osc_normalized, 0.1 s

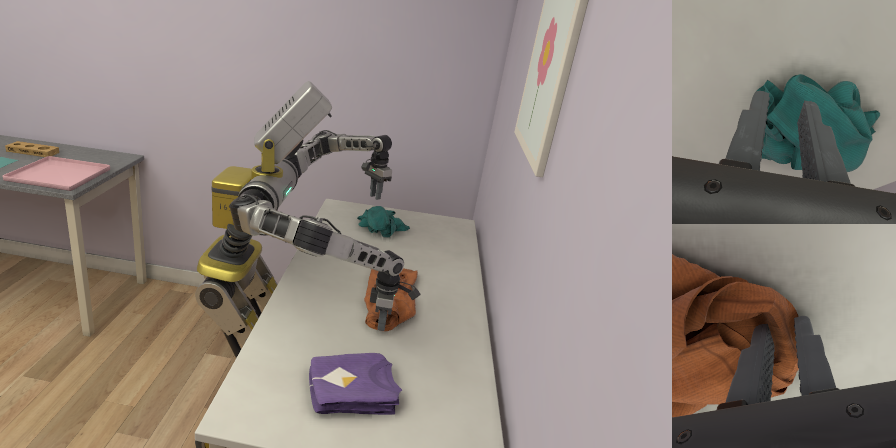R 483 -236 797, 0 -1 -100, 0 -100 1, 18. L 373 378 972, 0 -1 -100, -70 71 -1, 24. Base. Camera 514 -1608 1735, -13 90 -41, 98 18 8

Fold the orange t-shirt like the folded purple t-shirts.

[0.000, 0.000, 0.000, 0.000, 0.000, 0.000, 0.37, 0.000, 0.000, 0.000, 0.000, 0.000, 0.000, 0.57, 0.000, 0.000, 0.000]
